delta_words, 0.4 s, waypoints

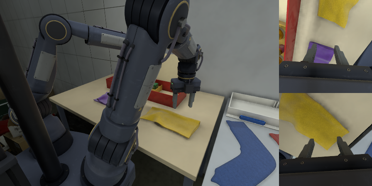R 182 323 535, 0 100 0, 99 0 10, 61. L -19 303 673, 0 100 0, -35 0 -94, 46. Base. Camera 433, -1 44 90, 100 3 0

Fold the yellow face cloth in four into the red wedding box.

R left 16 down 11 away 10 cw 16 open 3 L right 0 B500500500
